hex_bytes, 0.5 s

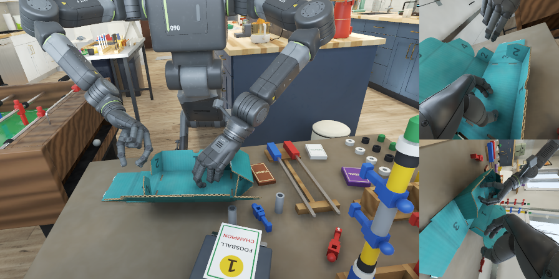R -220 352 539, -4 66 -75, 100 -3 -9, 26, tips 15 26 124, 24 67 125, 6 67 125, -10 40 66, -21 39 59. L -25 432 561, -13 98 12, 77 2 64, 38, tips 15 -20 124, 24 -74 125, 6 -73 125, -10 -40 66, -21 -39 59. Base. Camera 450, -3 48 87, 100 5 0

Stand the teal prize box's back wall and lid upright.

7D79BF88C7BE690770BB580080080080080080080080080080080080080080080080080080080080080074E7F480D8098008008007FA7F2800800800800800800800800800800
